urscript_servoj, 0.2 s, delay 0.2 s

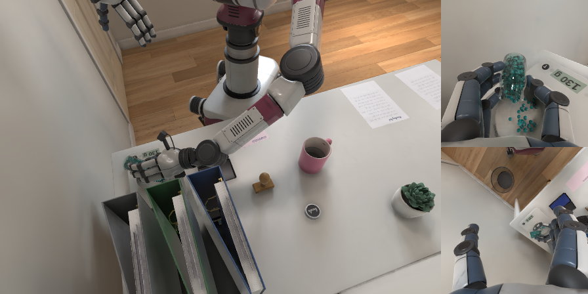R joints 158 23 46 100 -40 -74 -41, 511 -134 350, 0 0 -100, 0 100 0, 126, tips 0 -75 145, 23 74 147, 0 74 147, -23 74 147. L joints 86 22 73 57 13 -27 -55, 753 -7 78, 40 -86 -30, -84 -22 -49, 36, tips 0 25 144, 23 -25 147, 0 -28 147, -23 -7 144. Torso joints 162. Camera 969 422 729, -48 -31 -82, -45 89 -6
servoj([2.7653, 0.4026, 0.8070, 1.7489, -0.6945, -1.2991, -0.7220]) # right
rq_move(0) # right
set_thumb([0.000, -0.075, 0.145]) # right
set_index([0.023, 0.074, 0.147]) # right
set_middle([0.000, 0.074, 0.147]) # right
set_ring([-0.023, 0.074, 0.147]) # right
servoj([1.4994, 0.3803, 1.2747, 0.9917, 0.2300, -0.4769, -0.9571]) # left
rq_move(182) # left
set_thumb([0.000, 0.025, 0.144]) # left
set_index([0.023, -0.025, 0.147]) # left
set_middle([0.000, -0.028, 0.147]) # left
set_ring([-0.023, -0.007, 0.144]) # left
set_torso([0.162])

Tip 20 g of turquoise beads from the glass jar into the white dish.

servoj([2.7653, 0.4055, 0.8057, 1.7500, -0.6955, -1.2987, -0.7233]) # right
servoj([1.4911, 0.3999, 1.2846, 0.9994, 0.2332, -0.4923, -0.9661]) # left
rq_move(212) # left
set_thumb([0.000, 0.004, 0.136]) # left
set_index([0.023, -0.011, 0.143]) # left
set_middle([0.000, -0.014, 0.144]) # left
set_ring([-0.023, -0.003, 0.142]) # left
